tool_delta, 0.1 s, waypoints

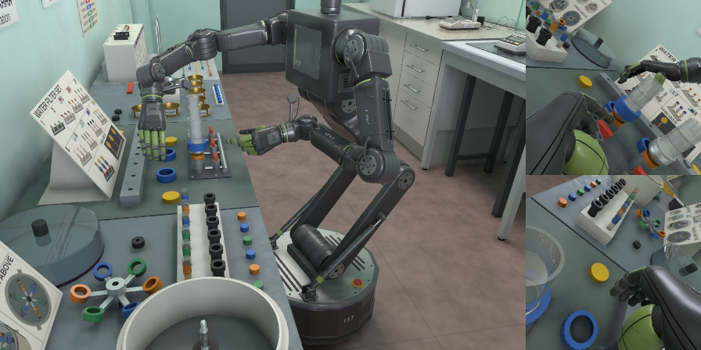R -294 531 1149, -1 100 -1, 17 -1 -99, 70, tips 15 4 125, 21 89 126, 4 90 126, -13 90 122, -28 91 109. L -79 530 1249, -88 22 42, 43 0 90, 46, tips 15 -5 124, 15 -88 126, 6 -43 74, -10 -40 66, -22 -39 59. Base. Camera 1409, 0 47 88, 100 -1 0

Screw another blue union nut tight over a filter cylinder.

R500502502501501500499t500500500i500501500m500500500r500500500l500501500 L499497501500500500501t500501500i500500500m500500500r500500500l501501499 B491492500
